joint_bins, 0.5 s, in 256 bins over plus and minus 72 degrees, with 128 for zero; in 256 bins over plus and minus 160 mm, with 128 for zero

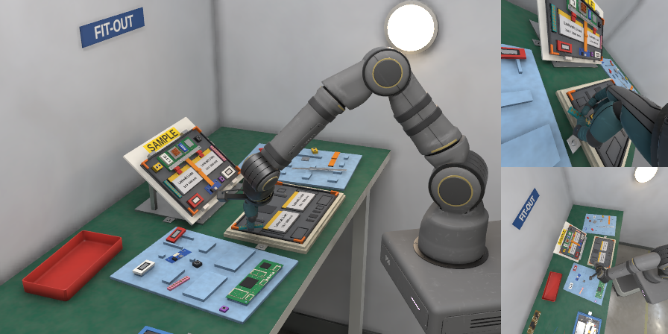R joints 32 30 22 108 119 -56 -51, 451 -195 43, 7 0 -100, -15 -99 -1, 1, tips 15 29 90, 16 47 92, 6 38 53. Torso joints 494. Base. Camera 618 1064 764, -12 -90 -41, -99 15 -3

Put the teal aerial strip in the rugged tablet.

128 130 125 129 140 117 148 0 128 128 128 128 128 128 128 128 128 128 128 128 128
